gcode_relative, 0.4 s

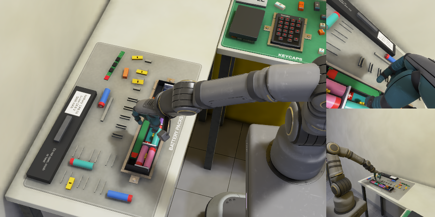R 441 -20 62, -1 -4 -100, 87 -49 1, 18, tips 12 18 105, 13 61 105, 6 37 62. Base. Camera 339 671 1049, 5 -60 -80, -99 -11 1

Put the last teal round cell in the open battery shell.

G91 G1 X90.6 Y72.0 Z-3.2 A2.0 B-0.4 C-38.0 S17.7
